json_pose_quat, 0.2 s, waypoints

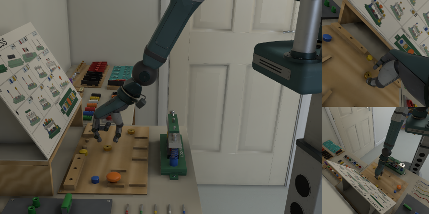R 214 617 42, 0 0 -100, 26 96 0, 20, tips 15 22 124, 15 71 125, 7 44 74. Base. Camera -808 759 558, 89 -27 -37, -28 -96 3
{"arm": {"position": [0.214, 0.617, 0.042], "rotation": [0.001, 0.133, 0.991, -0.001], "gripper": 0.020, "thumb": [0.015, 0.022, 0.124], "index": [0.015, 0.071, 0.125], "middle": [0.007, 0.044, 0.074]}, "base": [0.000, 0.000, 0.000]}

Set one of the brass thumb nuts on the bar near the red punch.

{"arm": {"position": [0.215, 0.617, 0.032], "thumb": [0.015, 0.023, 0.124]}}
